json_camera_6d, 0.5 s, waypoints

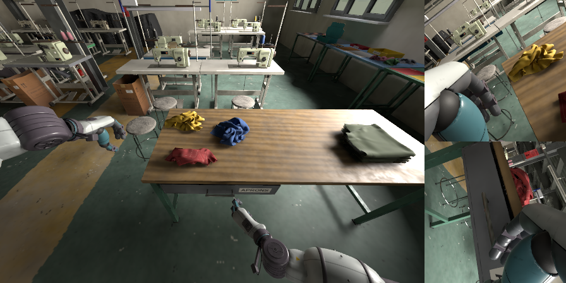R 153 343 711, 21 5 98, -76 -62 19, 33, tips 22 31 153, 30 85 155, 6 85 154. L -391 1 585, 0 57 82, 1 82 -57, 40, tips 21 -28 153, 29 -88 154, 5 -89 154. Base. Head 0 45. Camera 1471, 0 -71 -71
{"right": {"position": [0.153, 0.343, 0.711], "rotation": [-0.611, 0.786, 0.089, -0.764, -0.616, 0.195], "gripper": 0.033, "thumb": [0.022, 0.031, 0.153], "index": [0.030, 0.085, 0.155], "middle": [0.006, 0.085, 0.154]}, "left": {"position": [-0.391, 0.001, 0.585], "rotation": [1.000, -0.003, 0.006, 0.006, 0.819, -0.573], "gripper": 0.040, "thumb": [0.021, -0.028, 0.153], "index": [0.029, -0.088, 0.154], "middle": [0.005, -0.089, 0.154]}, "base": [0.000, 0.000, 0.000], "head": [0.000, 0.786]}

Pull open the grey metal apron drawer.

{"right": {"position": [0.119, 0.313, 0.713], "rotation": [-0.924, 0.353, 0.147, -0.339, -0.934, 0.113], "gripper": 0.033, "thumb": [0.022, 0.032, 0.153], "index": [0.030, 0.085, 0.155], "middle": [0.006, 0.085, 0.154]}, "left": {"position": [-0.391, 0.002, 0.585], "rotation": [1.000, -0.003, 0.006, 0.006, 0.818, -0.575], "gripper": 0.040, "thumb": [0.021, -0.027, 0.153], "index": [0.029, -0.089, 0.154], "middle": [0.006, -0.089, 0.154]}, "base": [0.000, 0.000, 0.000], "head": [0.000, 0.786]}
